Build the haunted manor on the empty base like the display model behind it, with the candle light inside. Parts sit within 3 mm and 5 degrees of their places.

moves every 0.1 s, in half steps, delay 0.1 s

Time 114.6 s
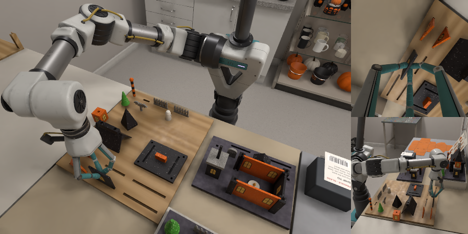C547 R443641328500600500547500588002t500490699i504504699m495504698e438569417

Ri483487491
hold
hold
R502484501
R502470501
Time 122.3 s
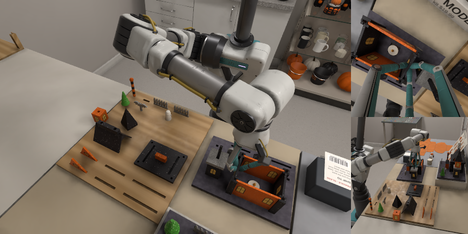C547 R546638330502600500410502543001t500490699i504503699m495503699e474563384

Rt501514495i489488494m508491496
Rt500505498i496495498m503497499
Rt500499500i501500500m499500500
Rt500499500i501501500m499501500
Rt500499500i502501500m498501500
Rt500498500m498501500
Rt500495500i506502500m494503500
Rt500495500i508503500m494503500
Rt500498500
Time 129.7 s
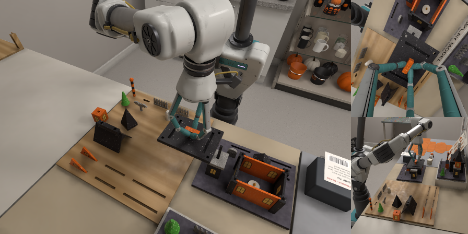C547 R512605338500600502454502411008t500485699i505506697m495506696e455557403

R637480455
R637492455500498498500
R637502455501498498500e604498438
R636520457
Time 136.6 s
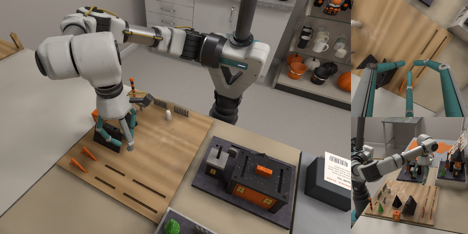C547 R460624343501600502454502411026t500480699i517509699m483510699e433573424

R374532530499500502500e472532551
R376532530e475530546
R382534530499502502500
R401534525
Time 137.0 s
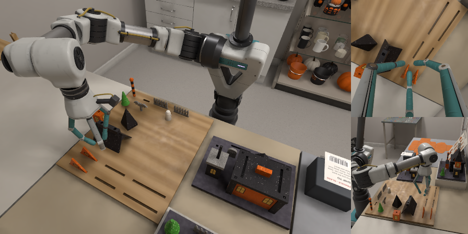C547 R438630348501600501454501411026t500480699i517509699m483510699e428577434

R424530519
R455518511
R481508505
hold
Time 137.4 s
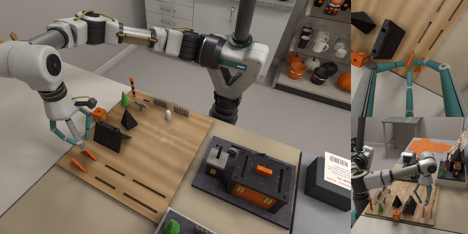C547 R425635351501600500453500412026t500480699i517509699m483510699e425581438

R502498501
hold
hold
R504512501
R505528503498500500500
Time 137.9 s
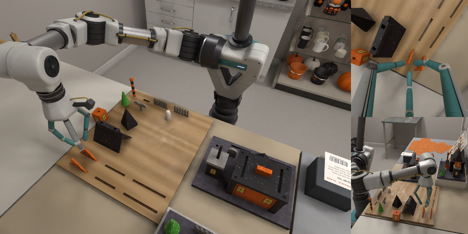C547 R423636351500600500453500412026t500480699i517509699m483510699e425581438

R505546503
R503554503t500502500i498499500m502499500
R504552501t500505500i496498500m504498500
R502542501i496498500m504498500
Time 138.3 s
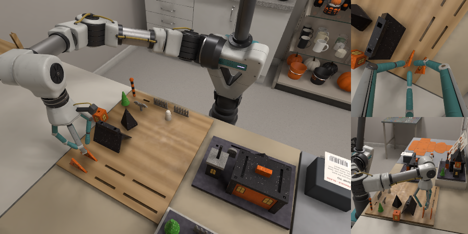C547 R423642351500600500453500412025t500481699i516509699m484509699e424584440

R502526501t500501500i499500500m501499500
Rt500505499i493496498m507496498
Rt500502500i499499500m501499500
R504498501t500504499i495497499m505497499
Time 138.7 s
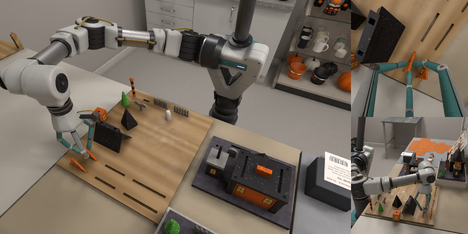C547 R423648351500600500453500412018t500485699i513508699m487508699e423587440

Rt500508497i490494496m510494496
Rt500514495i483490493m517490493
Rt500514495
Ri487491494m513491494
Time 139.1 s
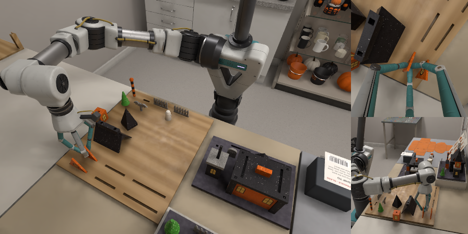C547 R423648351500600499453499412003t500489698i505504697m495504697e423587440

hold
hold
R502484501
R502468501
R502450501e506480492
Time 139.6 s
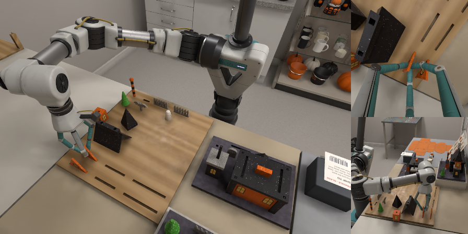C547 R423648351500600500453500412002t500490698i505504697m496504697e423587440

R508440500500502500500e508476492
R531436494500508500500e511470487
R559440487500516500500
R590444479500526500500
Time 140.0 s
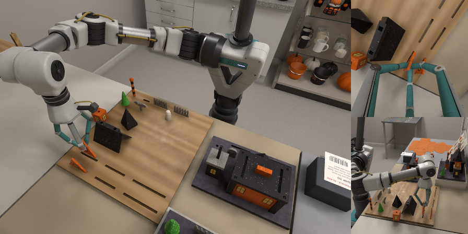C547 R425638351500600499451500413002t500490698i504504697m496504697e425583440

R611444476498532500500
R625444474498536500500
R629446473498538500500
R631452471498538500500e530462449
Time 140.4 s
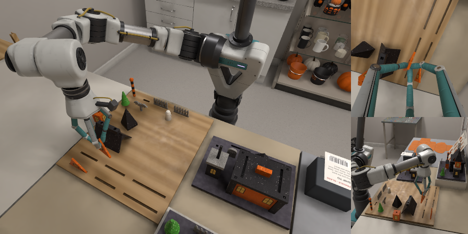C547 R443629347500600498436499423002t500490698i504504697m496504697e428577434

R631452473498538499500e533460450
R631452473496538499500e537458449
R631454473498538499500e540458448
R629454471498538499500
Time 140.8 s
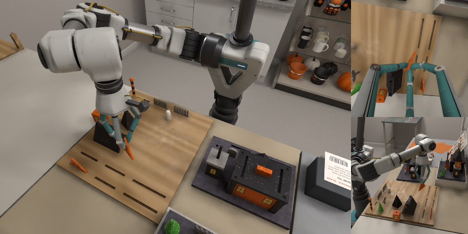C547 R464622342499600497421498439002t500490698i504504697m496504697e433570426

R631456471498538499500
R631454473498538499500
R631454473498538499500
R631454473498538499500e566456444
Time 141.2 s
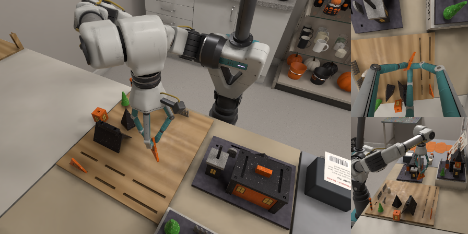C547 R486615337499600496409497458002t500490698i504504697m496504697e442563416

R631456471496538499500e571456447
R631456473496538499500e576456450
R631456473496538499500e582460448
R631456473497538497500e586462449
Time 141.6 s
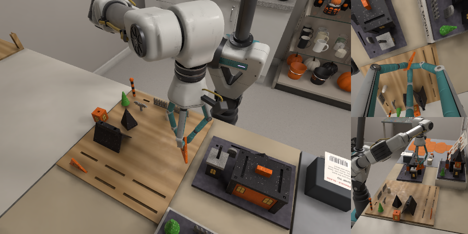C547 R507607332498600495402497479002t500490698i504504697m496504697e455554407

R631456473497538497500e591464452
R631460473497538497500
R633464470496538499500
R635472470495540497500
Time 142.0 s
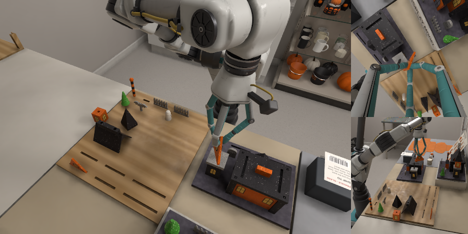C547 R526601328498600494400498498002t500490698i504504697m496504697e470548398

R637478471495540497500
R637490471495540497500e612488461
R635504472495538497500e610494463
R627528474495536497500
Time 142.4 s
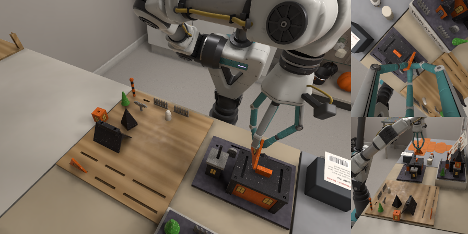C547 R551597323498600493403500524002t500490698i504504697m496504697e489544391

R616554477497534497500
R590582481498526499500
R564598486498518499500
R537592493498510499500
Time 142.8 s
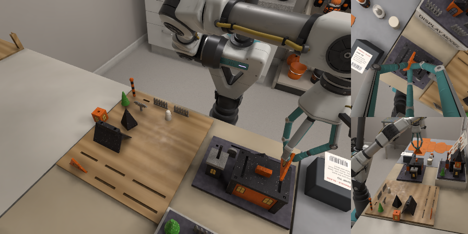C547 R569607319497600492409501541002t500490698i504504697m496504697e505546385

R518574499
R507546502
hold
hold
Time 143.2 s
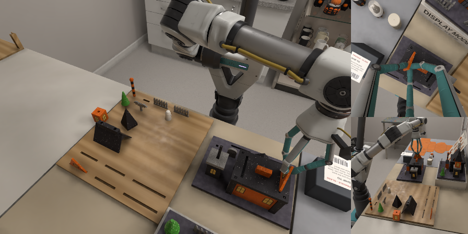C547 R572619318498600491410502544002t500490698i504504697m496504697e505550382

hold
hold
R500498502498500499500
R497498505493500496500
R497496505490498494500
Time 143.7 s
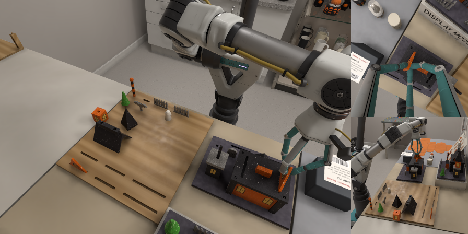C547 R572620318498600490410503544002t500490698i504504697m496504697e505550382

R497490505
hold
R502498501
R503506503
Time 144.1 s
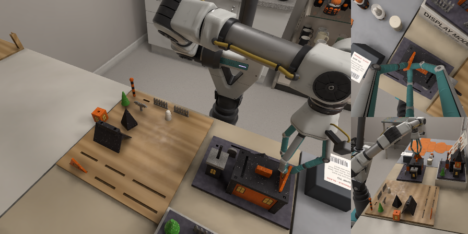C547 R572619318501599486410506543002t500490698i504504697m496504697e501549383

R503508505
R503508503502500500500
R502506500509500496500
R499508494513500495500e502522483
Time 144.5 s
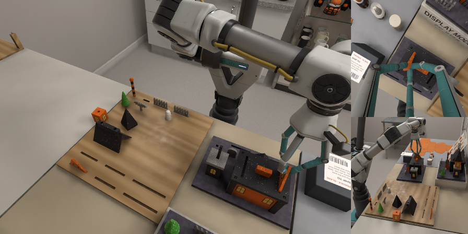C547 R572620318501599487410506543002t500490698i504504697m496504697e501549383

R498510490513500495500
R499510494509500496500
hold
hold
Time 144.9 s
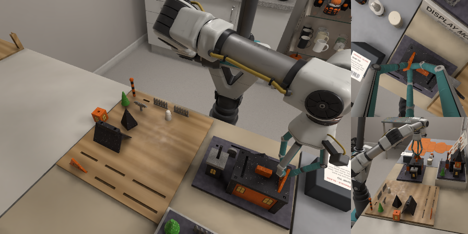C547 R571622318504600494410506543001t500490698i504504697m496504697e501552381

hold
Rt500512496i489492495m511492495
Rt500505498i495496498m505496498
Rt500499500i501500500m499500500
Rt500499500
Rt500499500i501501500m499501500
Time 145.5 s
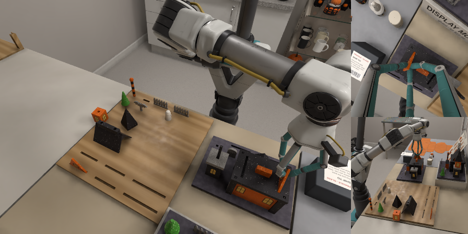C547 R571622318505600494410507544004t500488698i505505697m495504697e501553381

Rt500498500i502501500m498501500
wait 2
Ri504502501m496502501
Rt500499501i505502502m495502502
Rt500498501i505502502m495502502
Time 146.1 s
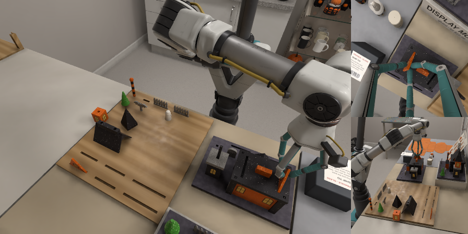C547 R571622318504600494410506544010t500486698i508506698m492506697e501553381

Ri503501501m497501501
Rm498501500
Ri501500500
Ri501500500m499500500
R502494501
R502478501
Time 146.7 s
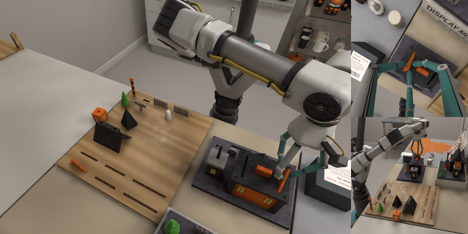C547 R571622318504600494410506543019t500484699i513508699m486508699e501553381

R502460501t500496500i503502500m497502500
R502440501
R492434502500504500500
R463446507502512500500m499500500
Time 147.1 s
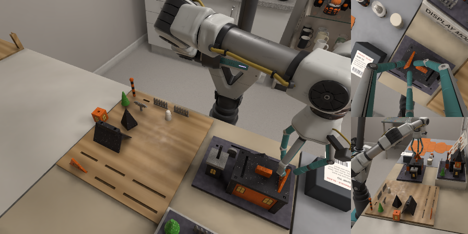C547 R571615318504600494410507543025t500481699i516510699m484510699e502551381

R425468513502522500500
R391488520502532500500
R372504523502538500500e399490542
R364510525504542499500e401490548
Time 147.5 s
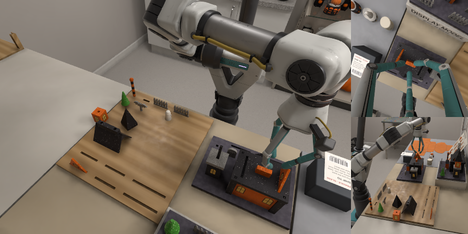C547 R559610319504600494417507555026t500480699i517510699m483510699e495549385

R362514525504542499500e399498551
R362518525504542499500e403504550
R362520525504542501500
R364520525504542501500
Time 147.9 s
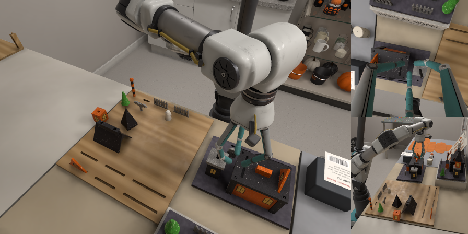C547 R535613323504600495432506573026t500480699i517510699m483510699e477547394

R364520525504542501500
R364522525502542501500
R364520525502542501500e428516558
R364520525502542501500e434516556
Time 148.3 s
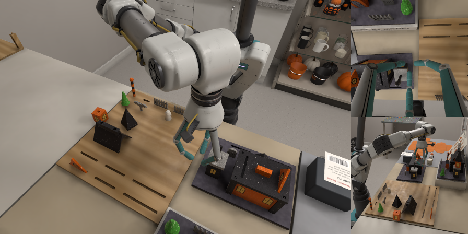C547 R512617327503600496452505588026t500480699i517510699m483510699e463549403

R366520524502542501500e440518555
R366520524502542501500e443520552
R366522524502542501500e446524549
R363520523502542501500e452524545
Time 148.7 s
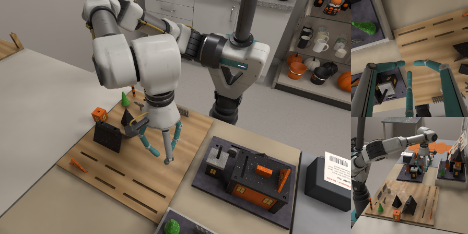C547 R489621330502600497475503597026t500480699i517510699m483510699e452552413

R363520523502542501500e454526547
R363520523502542501500e459526541
R364522525502542501500e462528537
R366522524502542501500e457542534
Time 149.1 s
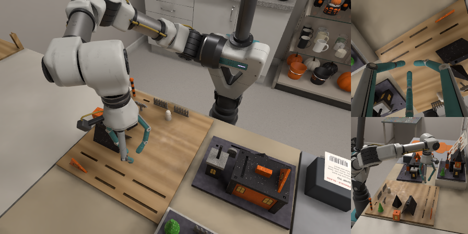C547 R465625334501600498499502600026t500480699i517510699m483510699e444555422

R366524524502542501500e459546527
R363524523502542501500e462548522
R363524523502542501500e471538518
R368524524500540502500
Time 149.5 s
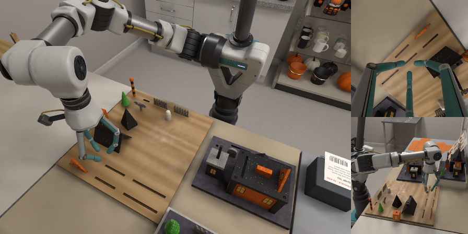C547 R442629337501600499523500597026t500480699i517510699m483510699e437562427

R376526524501538504500
R396528520501532504500e480536503
R423526514500524502500e483536498
R457516509500514502500e487530497
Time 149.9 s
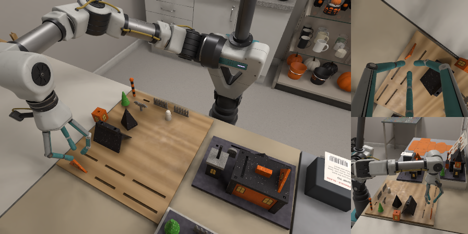C547 R423633341501600500541500591026t500480699i517510699m483510699e433567430

R483506504
hold
hold
hold
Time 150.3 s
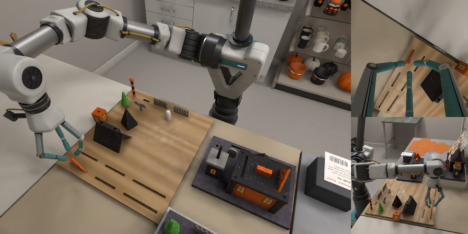C547 R417636341500600500547500588026t500480699i517510699m483510699e432570430

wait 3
R504496501
hold
hold
R504512499
R504528499
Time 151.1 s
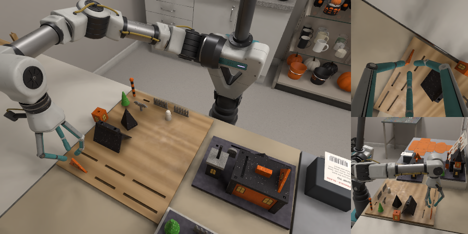C547 R418635341500600500547500588026t500480699i517510699m483510699e432570430

R504548499500502500500
R502556500t500502500i498498500m502499500
R502552501t500504500i496497500m504498500
R502544501t500504500
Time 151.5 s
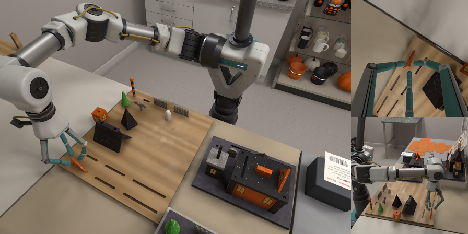C547 R418642341500600500547500588025t500481699i516510699m484509699e431573430

Rt500504500i497498500m503498500
R504512501t500503499i495497498m504497498
R504502501t500501500i499500500m501499500
Rt500503499i496498499m504498499
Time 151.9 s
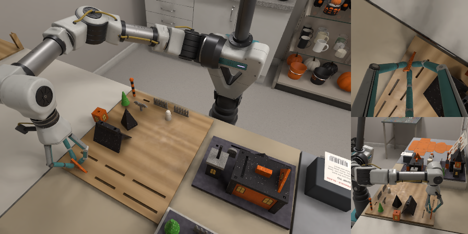C547 R418648341500600500548500588012t500486699i510506698m489506698e430575430

Rt500507498i491495497m509495497
Rt500503501i498499501m502499501
Rt500497502i503501502m501499502
Rt500497501m500499502
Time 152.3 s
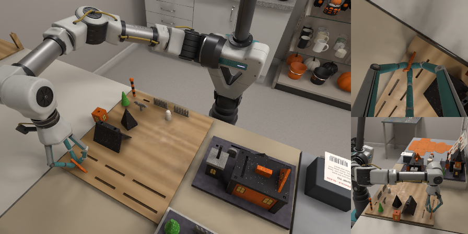C547 R418648341500600500548500588006t500488699i507505699m493505698e430575430

Ri503501500m503497500
Rm504497500
Rt500501500i499499500m501499500
Rt500507498i491495497m507496497
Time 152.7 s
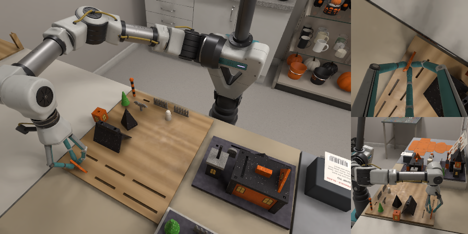C547 R418648341500600500548500588009t500485700i511506699m495503700e430575430

Rt500513495i484491494m513492493
Rt500516494i482490492m517489491
hold
hold
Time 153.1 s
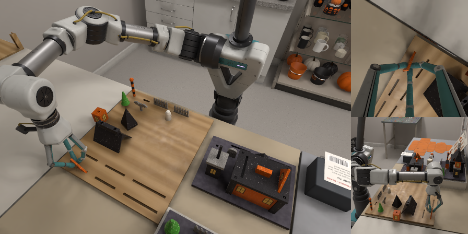C547 R418648341500600500548500588002t500489698i505503698m497503699e430575430

R502484501
R502468501
R504450501
R506438500500498500500
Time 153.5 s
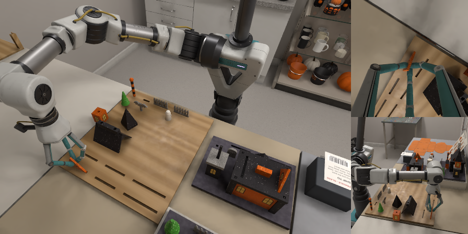C547 R418646341500600500548500588001t500489698i505503698m497503699e430575430

R518424499500494500500
R536414497500488500500
R567412495502478500500e523460486
R595416490502468500500
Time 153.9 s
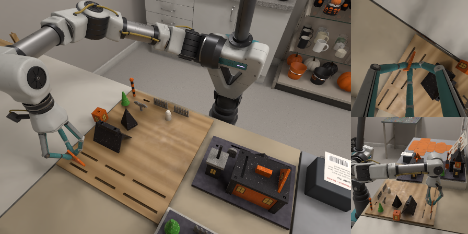C547 R421634341500600500544500590001t500489698i505503698m497503699e432571430

R615424489504462499500
R627434486501458498500
R631444487501456498500
R633450487501454498500
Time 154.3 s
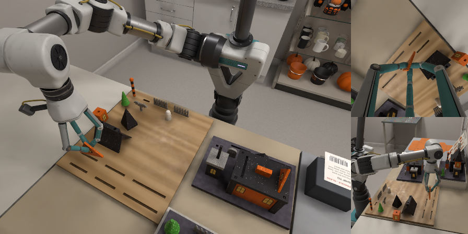C547 R439622339501600501524499597001t500489698i505503698m497503699e436563427

R635454488501452498500
R637460488503452495500e535476458
R637462486503452495500
R637464486501454496500
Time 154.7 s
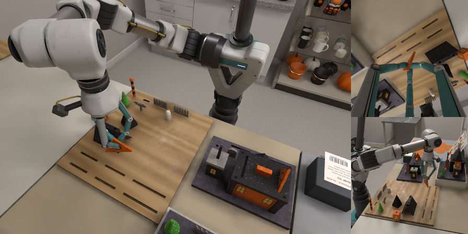C547 R461614337502600502496498600001t500489698i505503698m497503699e441559422

R639464485501454496500
R639466487501452496500
R637468488501452496500e549482448
R637470488501452496500e553482449
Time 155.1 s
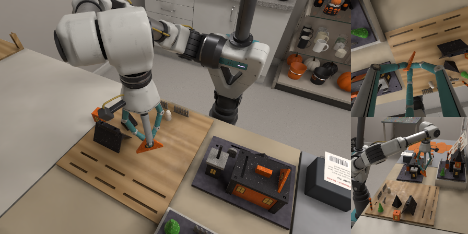C547 R484609334503600504469497595001t500489698i505503698m497503699e449555414

R637470488499454496500
R637472486499454496500
R637474486501454496500
R637480486501452496500
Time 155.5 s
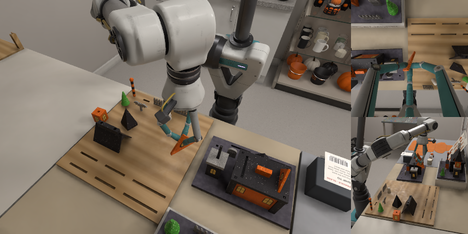C547 R506604332503600505445498583001t500489698i505503698m497503699e459551405

R637486488500452494500e570496443
R637496486499452494500
R637508488499454494500
R633526487499456496500
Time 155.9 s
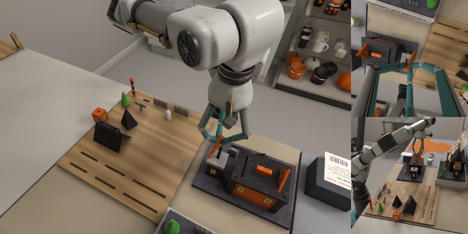C547 R529602330505600506424500565001t500489698i505503698m497503699e471550396

R615552489499460496500
R591574491499468496500
R559580495499480496500
R531570498
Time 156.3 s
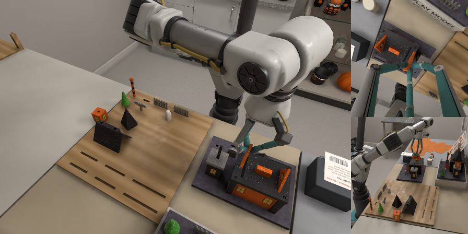C547 R547611328505600507412501547001t500489698i505503698m497503699e481553387

R513544501
R504520501
hold
hold
